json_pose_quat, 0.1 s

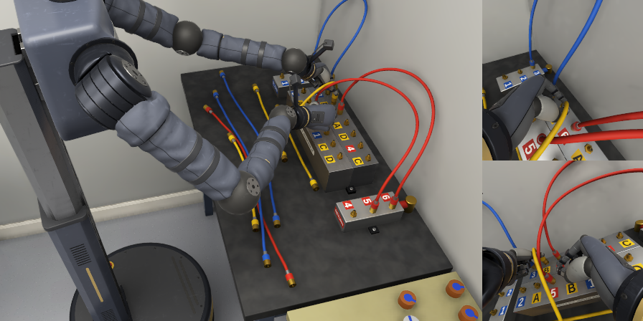R 667 -36 1007, 49 71 -50, 82 -57 -1, 0, tips 14 39 123, 18 50 125, 7 44 69, -10 41 62, -21 40 56. L 755 33 995, 51 -43 -74, -49 -86 15, 0, tips 13 -36 125, 16 -57 126, 7 -45 64, -10 -43 58, -22 -41 52. Base. Camera 8 -914 1888, 28 63 -72, 91 -41 0
{"right": {"position": [0.667, -0.036, 1.007], "rotation": [0.234, -0.768, -0.400, -0.441], "gripper": 0.000, "thumb": [0.014, 0.039, 0.123], "index": [0.018, 0.050, 0.125], "middle": [0.007, 0.044, 0.069], "ring": [-0.010, 0.041, 0.062], "little": [-0.021, 0.040, 0.056]}, "left": {"position": [0.755, 0.033, 0.995], "rotation": [0.160, 0.908, -0.216, 0.321], "gripper": 0.000, "thumb": [0.013, -0.036, 0.125], "index": [0.016, -0.057, 0.126], "middle": [0.007, -0.045, 0.064], "ring": [-0.010, -0.043, 0.058], "little": [-0.022, -0.041, 0.052]}, "base": [0.000, 0.000, 0.000]}

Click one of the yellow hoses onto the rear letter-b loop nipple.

{"right": {"position": [0.668, -0.036, 1.007], "thumb": [0.015, 0.043, 0.122], "index": [0.018, 0.051, 0.125], "middle": [0.007, 0.044, 0.068], "ring": [-0.010, 0.041, 0.061], "little": [-0.021, 0.041, 0.055]}, "left": {"position": [0.754, 0.034, 0.986], "rotation": [0.160, 0.909, -0.215, 0.319], "thumb": [0.016, -0.053, 0.120], "index": [0.019, -0.042, 0.121], "middle": [0.007, -0.045, 0.063], "ring": [-0.010, -0.043, 0.056], "little": [-0.022, -0.042, 0.051]}}
